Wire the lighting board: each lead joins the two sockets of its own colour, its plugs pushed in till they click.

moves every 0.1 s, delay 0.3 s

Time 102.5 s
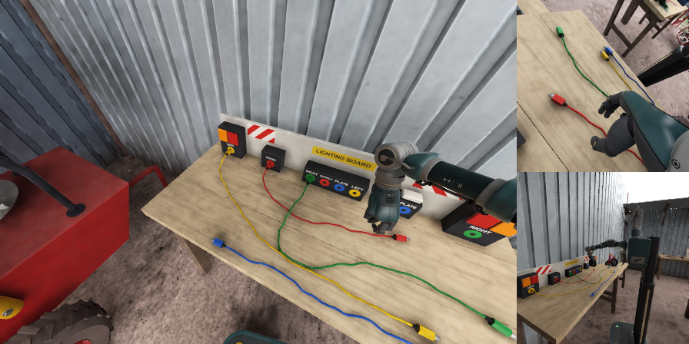C546 R601630325516595526480529406044t515517624i524576625m506576625r490540566l478539559e613557262

R512507497497504500500
R503502498
hold
hold
hold
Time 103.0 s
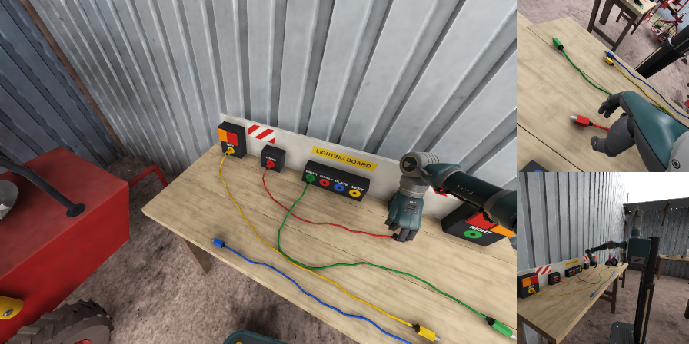C546 R615638321518597513464519409044t515517624i524576625m506576625r490540566l478539559e612561264

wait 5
R502507498500499500500t500505500i500495500m500496500
R507516496t500506500i500497500m500497500
R509523494t500501500i500499500m500499500
R508525494500499500500t500503500i500498500m500498500
R505522496t501512498i499493499m500493499r500501498l501501498
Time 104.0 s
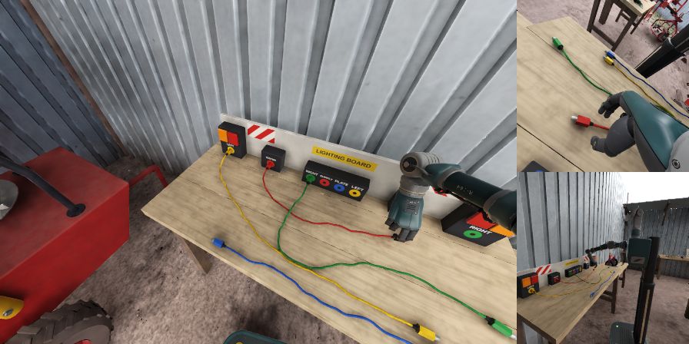C546 R616640321518597513465519408039t515519624i524574625m506574625r490540566l478539559e612562264

R502518498t500503500i500496500m500496500r500500501l501501500
R500510499t500505500i500493500m500493500r500500501l500500501
R499504499t499500501i500497500m500497501
R499504500i500497501
Rt500502500i500497500m500498501
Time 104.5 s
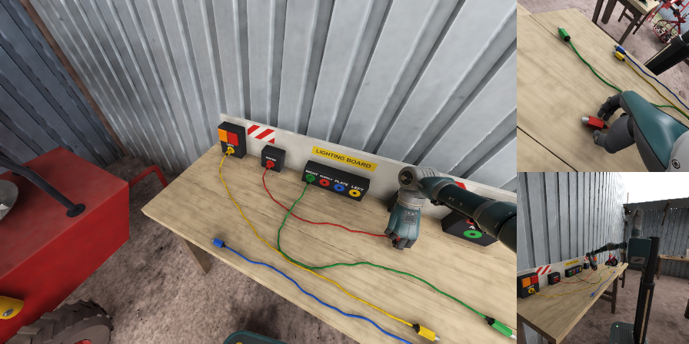C546 R620650319518598513466519408025t516527623i523568625m506567624r490540566l479539559e611567265

R499505501t500504500i500496500m500498501
Ri500499499m500500501
Rt501512497i499495499m500497499r500500498l501501498
Rt502521492i498491497m500493497r500500497
Rt502523491i498489497m500492497l501500497
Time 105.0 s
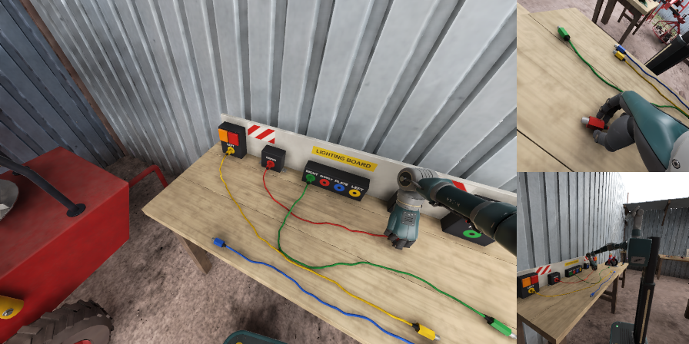C546 R620651320518598513466518408018t515529624i524563625m506562624r490540566l478539560e611567266

Ri498487497m499491497r500500497l500500497
Ri498488497r500500497
Rr500500497l500500498
Rr500500497l501501498
hold
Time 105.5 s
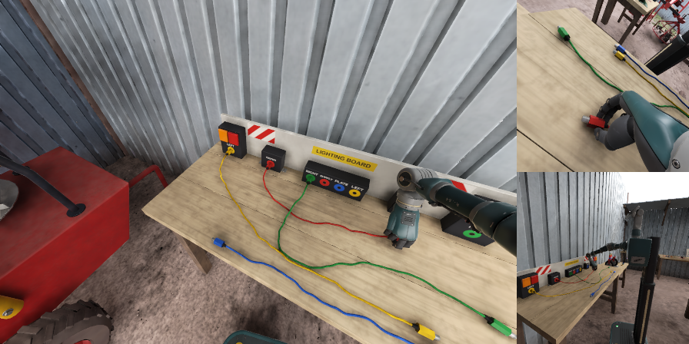C546 R620651320518598513466518408013t515533623i524563625m506561624r490540562l479540556e611567266

R499503501r500501497l500501498
R497495501
R493485501501499500500
R485471501503494499500t502517494m500493497r499501499l500501498
R476463503505487498500t502513496i499491497m501495498r499501499
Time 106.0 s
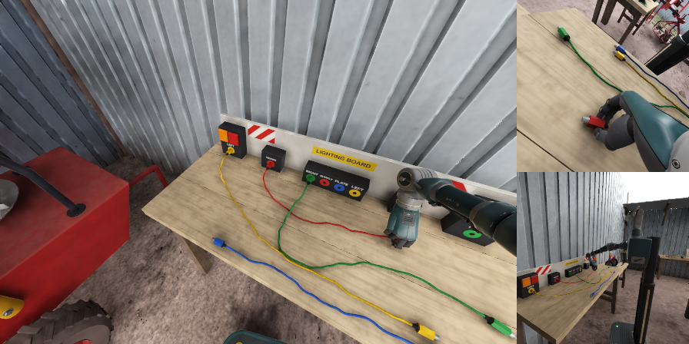C546 R620651320518598513466518408013t515533623i523563625m505560624r491540559l479541553e611567266

R465465509505479497500
R456472515504474496500m500495498r500501499e495483510
R450481521503472496500
R448489524501472496500t502517494i499491497m499494497r500501499
R447494524499472496500t501515495i499492498m500495498
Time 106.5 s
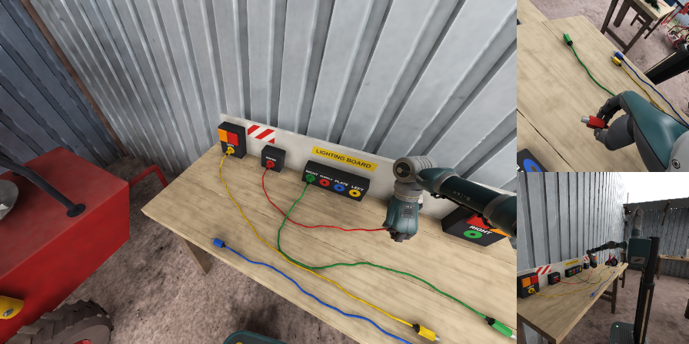C546 R608636323517596523488525404014t515532624i523562625m506560624r490542556l478542551e612559264

R447497525498472496500
R448500525499472496500
R450506526500473497500
R454514527501472499500
R459521527501473501500e471508523
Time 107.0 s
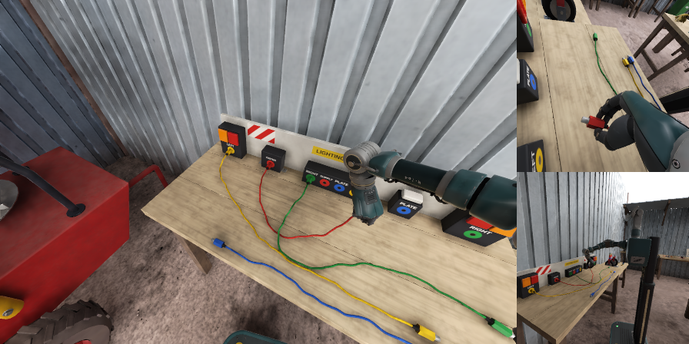C546 R581632336511595529538524410014t515532624i524562625m506560624r490543556l478542551e600557280

R470523527501478502500t502516495i499491497
R480520526502485503500t503518494i498490497m499493497
R490514521502492502500t503521492i498489496m499492496
R497506516t503522492i498488496
R500502509t503520493m500492497
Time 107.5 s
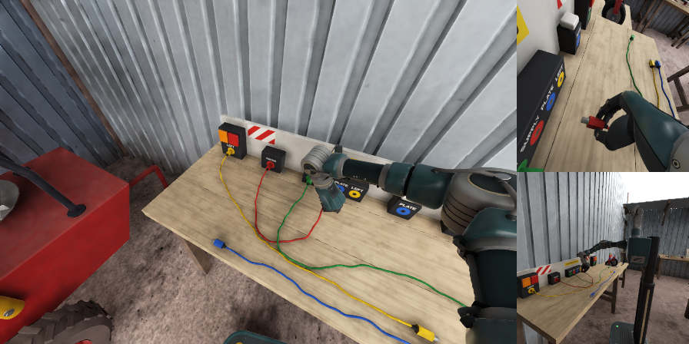C546 R561642351497595532573524436014t515532624i524562625m506560624r490543556l478542551e586563291

Rt502516495i499490497m500494498
hold
Ri499491497
hold
R499499499
